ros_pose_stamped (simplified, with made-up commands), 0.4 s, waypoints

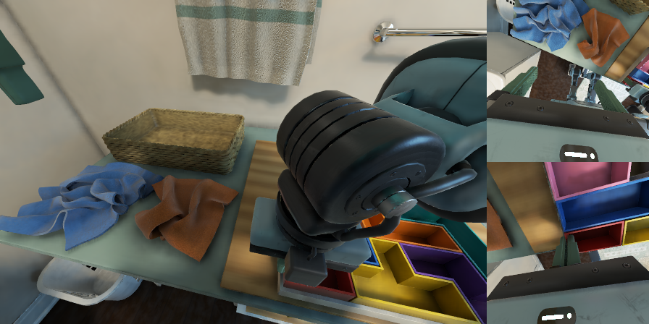R 350 -65 53, 1 1 -100, -19 -98 -1, 2. L 414 264 287, 0 0 -100, 0 -100 0, 110. Base. Camera 256 0 328, 78 0 -63, 0 -100 0
right_pose: {position: {x: 0.3501, y: -0.0651, z: 0.0528}, orientation: {x: -0.995, y: 0.096, z: -0.005, w: 0.004}}
right_gripper: {position: 0.0020}
left_pose: {position: {x: 0.4139, y: 0.2638, z: 0.2868}, orientation: {x: 1.000, y: 0.001, z: 0.000, w: 0.000}}
left_gripper: {position: 0.1100}
base: {forward: 0.0000, left: 0.0000, turn_left: 0.000}

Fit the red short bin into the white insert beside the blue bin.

right_pose: {position: {x: 0.3505, y: -0.0652, z: 0.0522}, orientation: {x: -0.995, y: 0.096, z: -0.005, w: 0.004}}
right_gripper: {position: 0.0220}
base: {forward: -0.0001, left: 0.0000, turn_left: 0.000}
